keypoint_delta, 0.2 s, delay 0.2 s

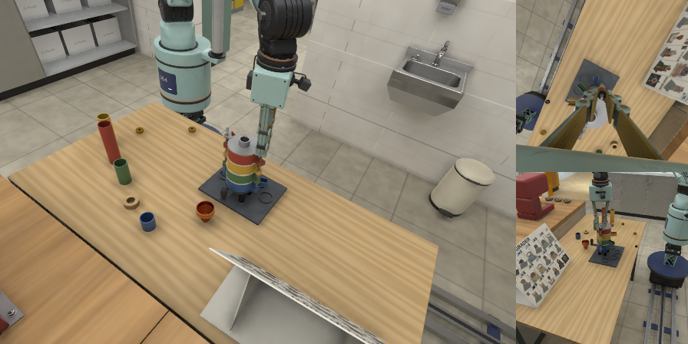R 73 515 632, 0 100 0, -23 0 -97, 20. Base. Camera 774, 8 70 71, 99 -11 0

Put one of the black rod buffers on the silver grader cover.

R500500500502500510498500490 B500500500
